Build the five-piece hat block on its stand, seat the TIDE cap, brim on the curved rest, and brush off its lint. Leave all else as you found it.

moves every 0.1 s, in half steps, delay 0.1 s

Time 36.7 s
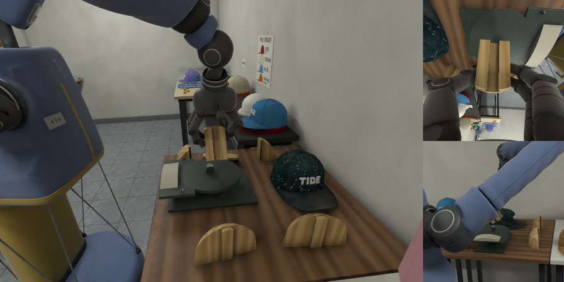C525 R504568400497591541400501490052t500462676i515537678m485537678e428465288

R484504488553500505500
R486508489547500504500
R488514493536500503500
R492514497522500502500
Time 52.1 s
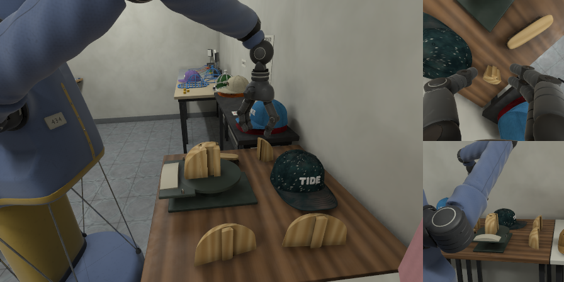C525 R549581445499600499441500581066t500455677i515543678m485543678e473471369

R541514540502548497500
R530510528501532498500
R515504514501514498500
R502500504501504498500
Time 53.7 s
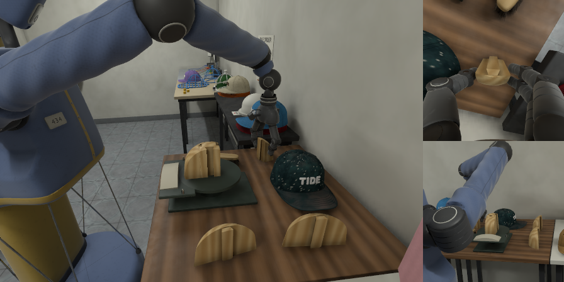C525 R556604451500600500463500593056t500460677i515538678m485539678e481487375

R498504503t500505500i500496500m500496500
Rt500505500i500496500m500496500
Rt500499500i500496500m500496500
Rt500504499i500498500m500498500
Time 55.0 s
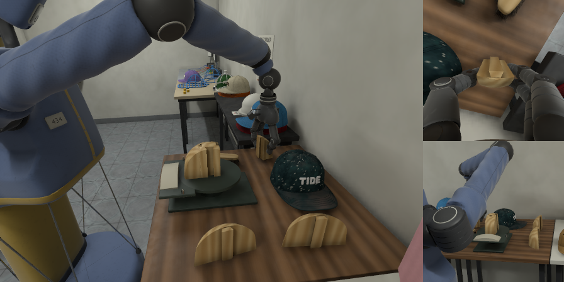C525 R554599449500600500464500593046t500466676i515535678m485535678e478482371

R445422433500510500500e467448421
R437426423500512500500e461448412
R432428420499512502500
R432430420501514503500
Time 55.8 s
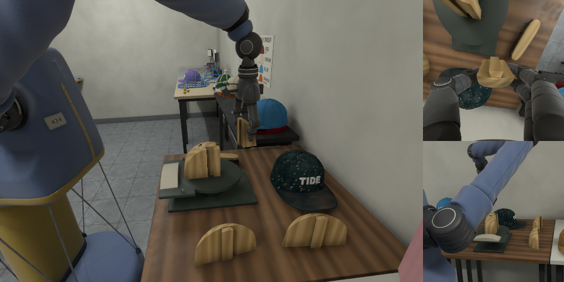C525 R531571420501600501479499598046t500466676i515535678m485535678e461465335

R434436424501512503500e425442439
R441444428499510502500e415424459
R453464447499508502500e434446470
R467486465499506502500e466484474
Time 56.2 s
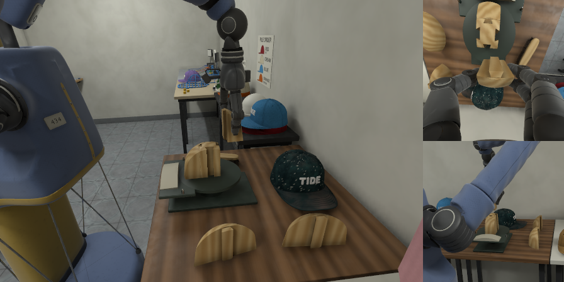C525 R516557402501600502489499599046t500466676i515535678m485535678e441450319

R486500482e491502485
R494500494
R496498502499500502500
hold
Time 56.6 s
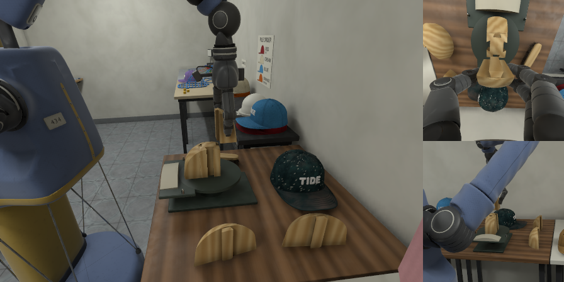C525 R513558399500600501491499600046t500466676i515535678m485535678e440450317

R498496503
R500498507
R501502510502498501500
R499504509
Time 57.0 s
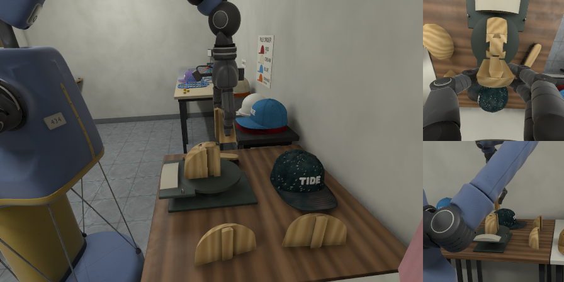C525 R513557399500600501491499600046t500466676i515535678m485535678e440450318

R499506506
R498508503
R498512503
R497514501
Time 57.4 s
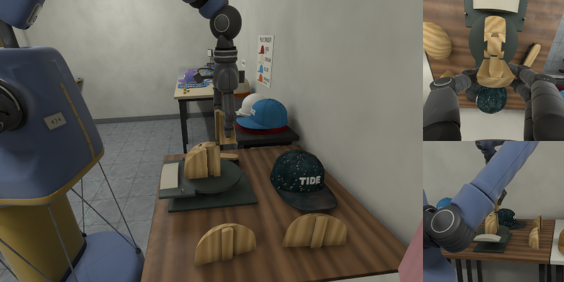C525 R513559400499600502490498599046t500466676i515535678m485535678e441451318

R497514501
R496516502
R498518503
R498512503
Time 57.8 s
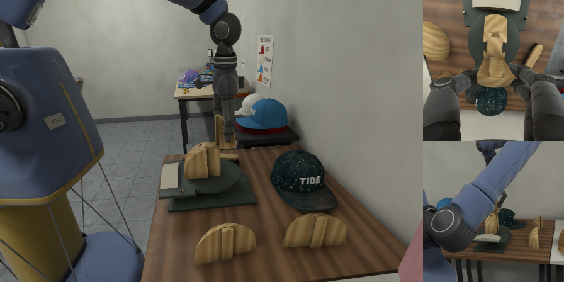C525 R513564400500600502490498599046t500466676i515535678m485535678e443454317

hold
hold
hold
R499516502e507508500
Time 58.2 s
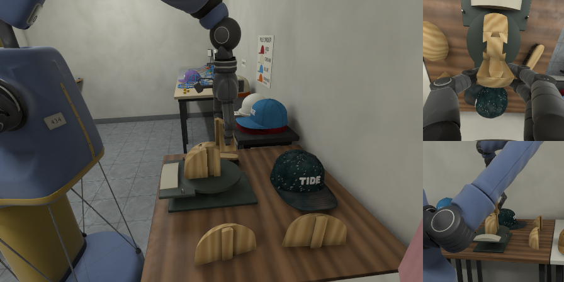C525 R513565400499600502490498599046t500466676i515535678m485535678e443454317

R499538502
R497554501
R497560501
R496558502
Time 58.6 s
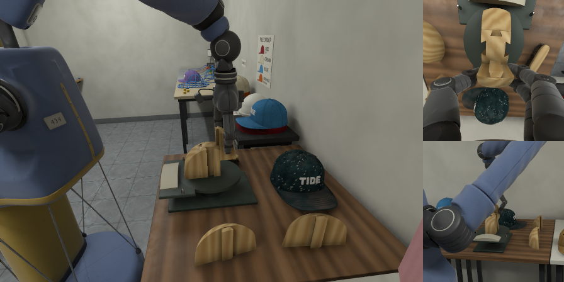C525 R513576400499600502490498599046t500466676i515535678m485535678e447459316

R498550503e520528498
R498538503e514520500
R496524502
R497512501
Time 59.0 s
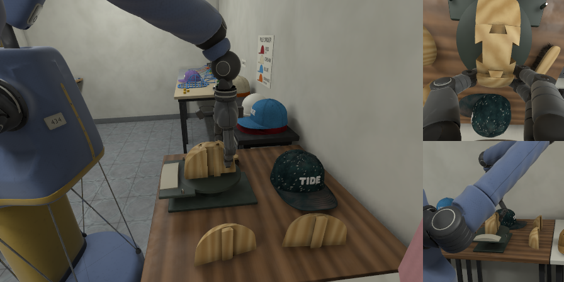C525 R513585400499600502490498599046t500466676i515535678m485535678e450463316

R499508502t500515496i500487497m500487497
Rt500505499i500495499m500496499
R498498503t500499500i500501500m500501500
Rt500498500i500502500m500502500
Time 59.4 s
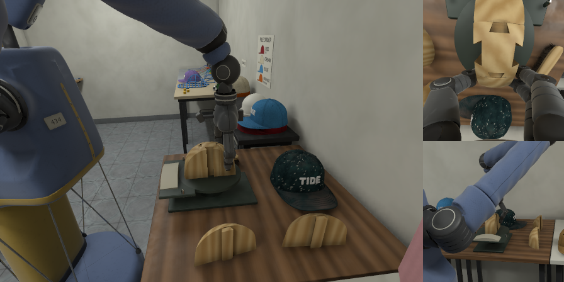C525 R513586400499600502490498599048t500465676i515535678m485536678e451464316

Rt500497500i500503500m500503500
Rt500496500i500504500m500504500
Rt500491500i500507500m500507500
Rt500493500m500505500
hold
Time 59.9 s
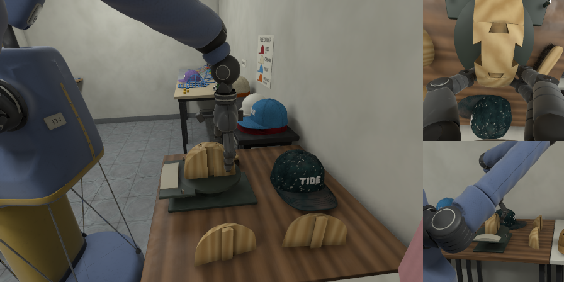C525 R513586400499600502490498599061t500458676i515541678m485541678e451464316

hold
Rm500501500
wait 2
R497476501
R497452501
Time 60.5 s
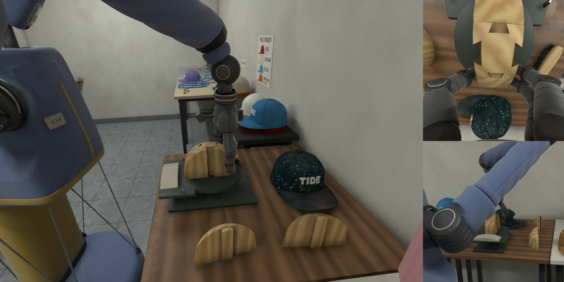C525 R513586400499600502490498599065t500455676i515543678m485543678e451464316

R500424500e476464504
R507410493i500499500e470458507
R530412471e472464504
R552432447499502502500
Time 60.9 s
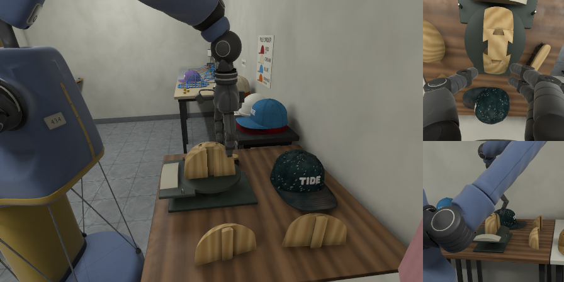C525 R514570399500600502490498599065t500455676i515543678m485543678e445457316

R568470429497504501500
R575506422498504499500
R577526421498504499500e519526496
R577530418498506499500e522526499
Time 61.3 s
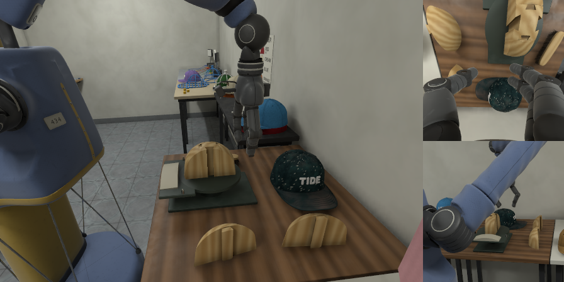C525 R531567381499600502492498600065t500455676i515543678m485543678e445457315

R576528420497506498500e524528503
R576530420497504498500e528532504
R576530420497504498500e532534508
R575530422497504498500e535534512
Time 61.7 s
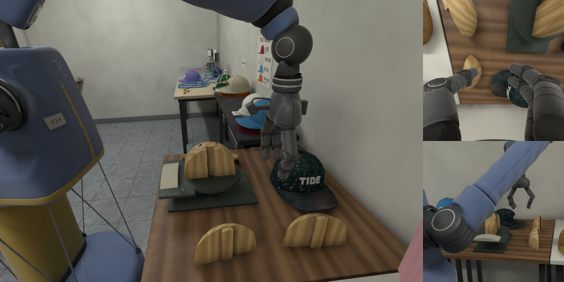C525 R547573363499600501496499600065t500455676i515543678m485543678e450463316

R570532426497504498500e534536514
R562532435e534538514
R544534452498502496500e528536508
R527530472
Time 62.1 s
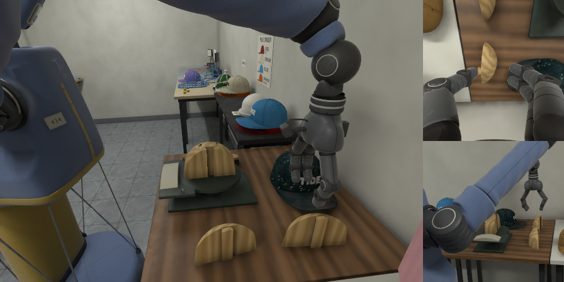C525 R560580349499600501498499600065t500455676i515543678m485543678e456469318

R512518489
R503504499498502499500
hold
hold
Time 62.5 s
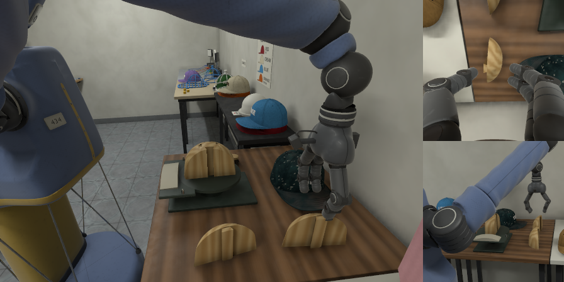C525 R562583348500600500499500600065t500455676i515543678m485543678e457471318

R501516503e512528491
R502534504e518548483
R502556504
R501562503
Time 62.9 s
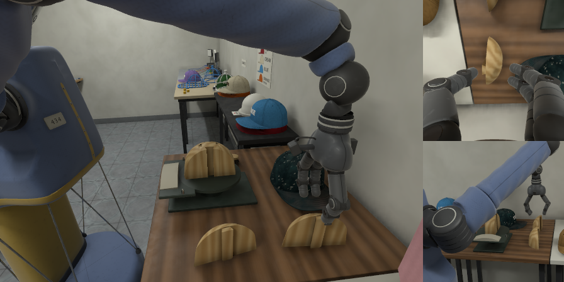C525 R563590348500600500499500600065t500455676i515543678m485543678e460477316

R498558503
R496548502501500498500t500504500i500496500m500496500
R499536502t500505500i500495500m500495500
R499528502i500495500e511536490
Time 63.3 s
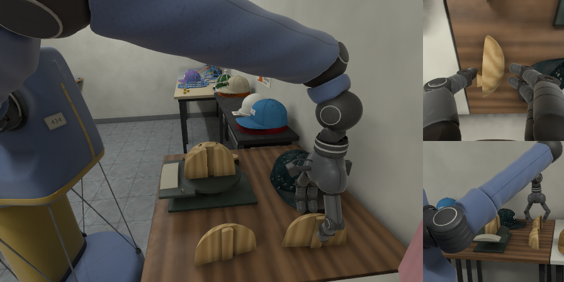C525 R563601348500600500499500600060t500458676i515540678m485541678e462484313

R499518502t500505500i500495500m500495500e511534490
R497510501t500505500i500495500m500495500e508530491
Ri500495500m500495500e507518497
Rt500499500i500495500m500495500
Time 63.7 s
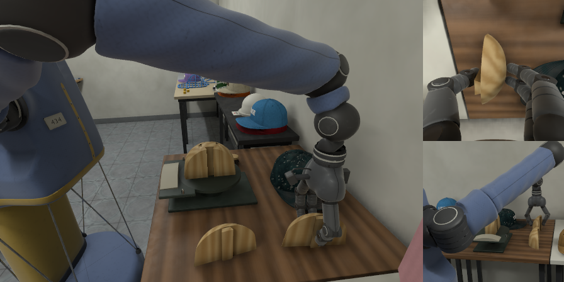C525 R563604348500600500499500600050t500463676i515535678m485536678e462488311

Ri500495500m500501500
Ri500495500m500501500
R499498502i500495500
Rt500503500i500498500m500497500
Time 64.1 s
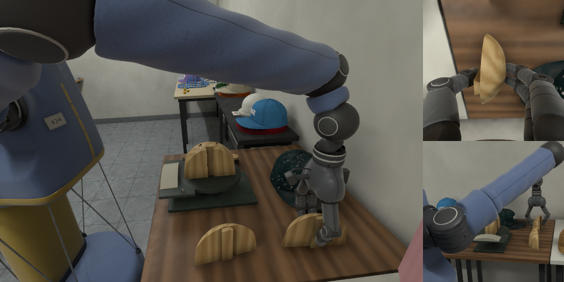C525 R563604348500600500499500600050t500460676i515531678m485536678e462488311

Rt500511498i500494498m500491498
Rt500518496i500490497m500487497
R498492503t500518495i500488496m500487497
R498472503t500519495i500486496m500487497
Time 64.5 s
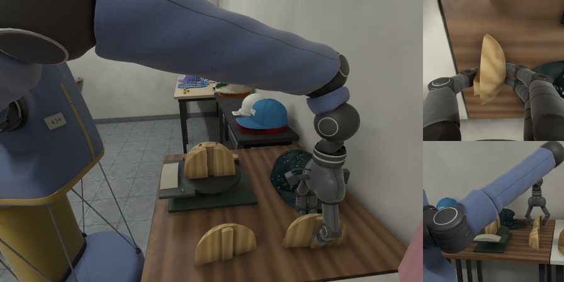C525 R563604348500600500499500600046t500463676i515530678m485533678e462488311

R498444503m500486497
R493408507
R484386514
R465382533e475440513
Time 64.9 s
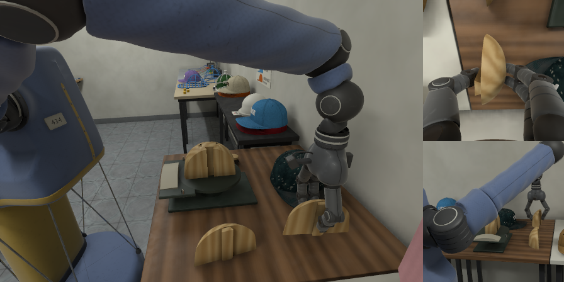C525 R562591349500600500499500600045t500463676i515530678m485533678e460484312

R447396552499498502500e470442507
R428416570497496501500e467440508
R416436582499496502500e463436510
R410446588499496502500e464444508
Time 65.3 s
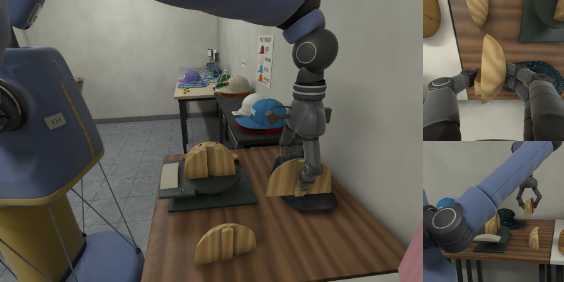C525 R548571363501600499497501600045t500463676i515530678m485533678e450466313

R409450589502496501500e471460501
R409452589502496501500e476466501
R408452587501496503500e468448518
R407452588501494503500e467442527
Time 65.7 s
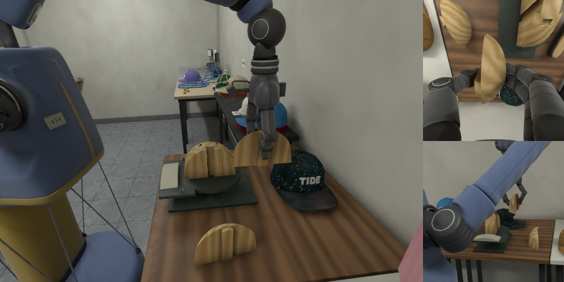C525 R530561380501600499494501600045t500463676i515530678m485533678e443455314

R407450593e472454523
R408452591502496501500e481468516
R409458589501496503500e485476517
R411474586501496503500e494482517
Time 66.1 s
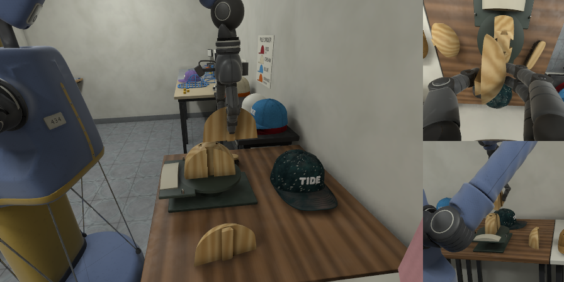C525 R511552399501600499491501600045t500463676i515530678m485533678e437446318

R420496580501496503500e502494515
R447520554e513510506
R473538528e521522497
R492530509e517518492
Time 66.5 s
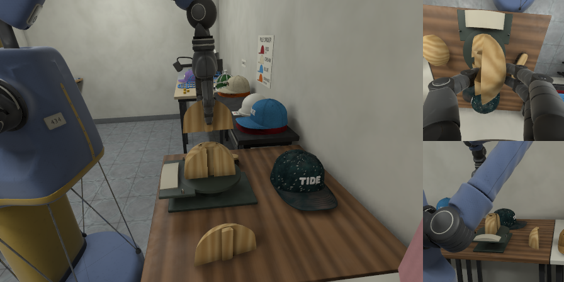C525 R500554410501600499489501599045t500464676i515530678m485533678e437445321

R496512502502500501500e509510494
hold
hold
hold
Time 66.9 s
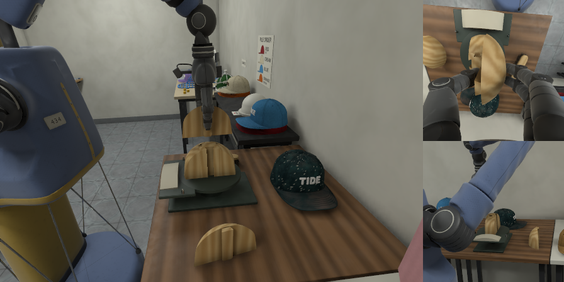C525 R499557410500600500489500599045t500464676i515530678m485533678e439447320

hold
R501504503502500501500
R501510503503498502500
R499514502
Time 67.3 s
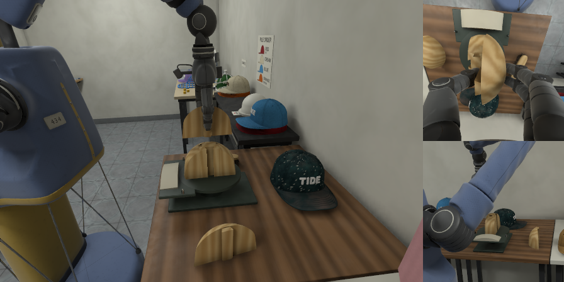C525 R499558411499600501489499599045t500464676i515530678m485533678e440449320

R497514501
R496514502
R499512502
R499512502
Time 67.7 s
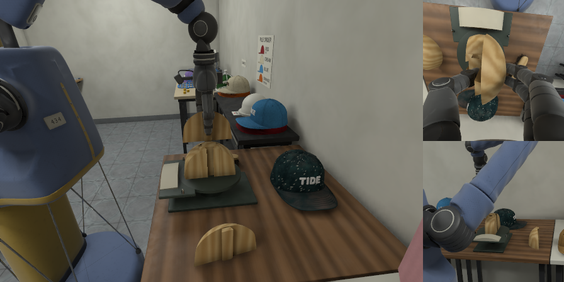C525 R499562410499600501488498599045t500464676i515530678m485533678e442451319

R497512501
R497514501
R499514502
R499510502
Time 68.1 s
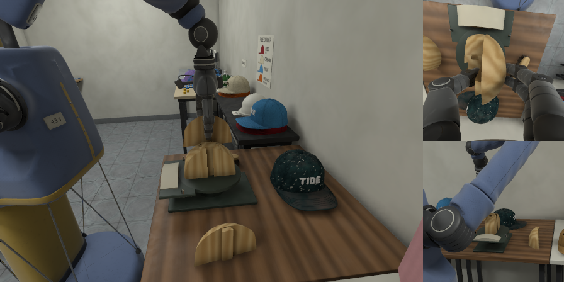C525 R499565410499600501488499599045t500464676i515530678m485533678e443453318

hold
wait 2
R498494503t500509498i500493498m500493498
Rt500501500i500499500m500499500
R498494503t500499500i500502500m500502500
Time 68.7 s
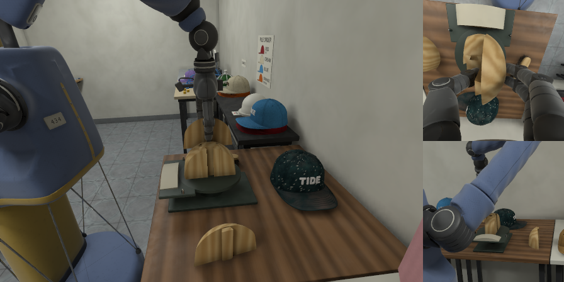C525 R499566410499600501488498599046t500463676i515530678m485533678e443453318

Rt500498500i500503500m500503500
Rt500497500i500504500m500504500
Rt500492500i500512500m500508500
Rt500484500i500519500m500515500
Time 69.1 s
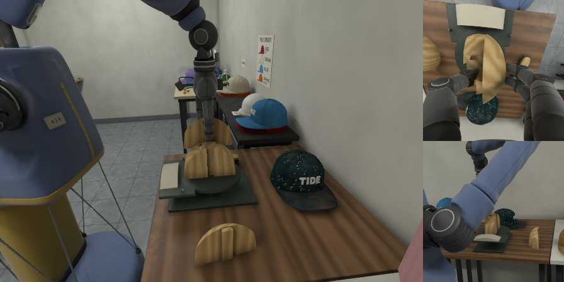C525 R499566410499600501488498599053t500460676i515533678m485537678e443453318

R498500499498500499500t500478500i500525500m500522500
R498504492494500499500t500474500i500527500m500526500e500492512
R498506487489500498500t500480500i500522500m500522500
R498508487488500497500
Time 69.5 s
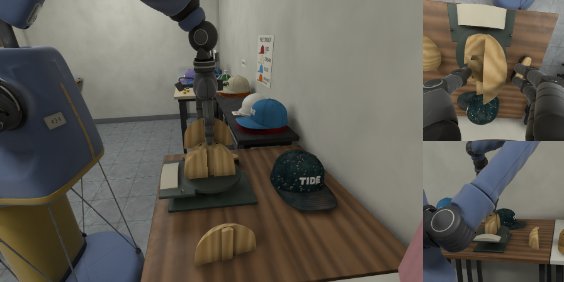C525 R499566409500600499488501599105t500434677i515562679m485562679e443451321

R500510486488500497500t500496500
R500508481487500499500
R502504478489500498500
R503500473
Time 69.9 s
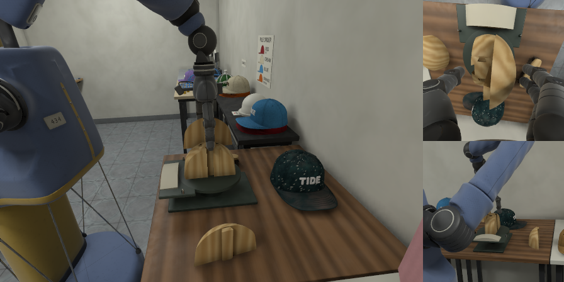C525 R500569405501600490489510599120t500428677i515570679m485571678e444449324

R501504472
R498512485
R499524497
R500536504e517516506
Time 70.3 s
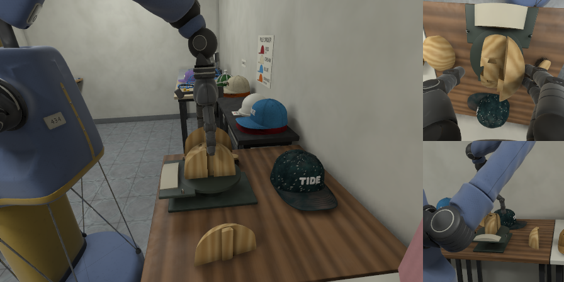C525 R500571400501599489489511599122t500427677i515571678m485572678e444451322

R498544503498500499500
R496548502
R499546502
R499540502
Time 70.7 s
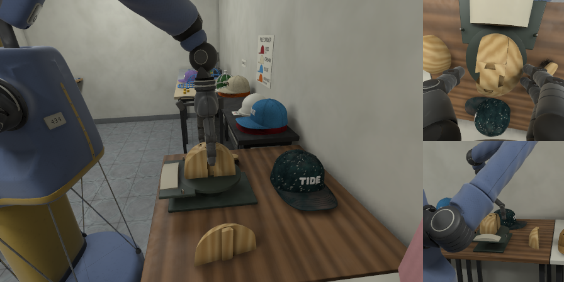C525 R500581400502599488489512599122t500427677i515571678m485572678e448456322

R497534501
R497526501
R498520499i500499500
R498514499m500496501
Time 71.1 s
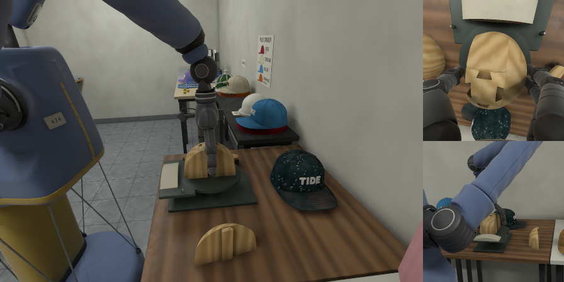C525 R500588401502599489489511599124t500427677i515573678m485575678e451460322

R497508505m500495501
R496500514i500496501m500493501e507498516
R496496518e506494520
R496494514i500498500m500495501
